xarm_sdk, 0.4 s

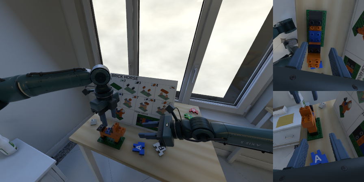R 390 -16 110, 26 88 -40, 96 -29 -1, 46. L 418 139 138, -1 -1 -100, 89 -45 0, 46. Base. Camera 120 4 448, 88 4 -48, 4 -100 0
right.set_servo_cartesian([389.8, -15.8, 109.8, -178.7, -66.2, 72.1])
right.set_gripper_position(353)
left.set_servo_cartesian([417.6, 139.3, 138.5, -179.9, 0.7, 63.0])
left.set_gripper_position(358)
base.move(0.0, 0.0, 0.0)

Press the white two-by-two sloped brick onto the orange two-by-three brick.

right.set_servo_cartesian([367.7, 17.3, 99.7, -171.3, -84.8, 64.8])
left.set_servo_cartesian([460.5, 206.8, 107.5, -179.8, 0.2, 38.8])
base.move(0.1, 0.0, 0.0)
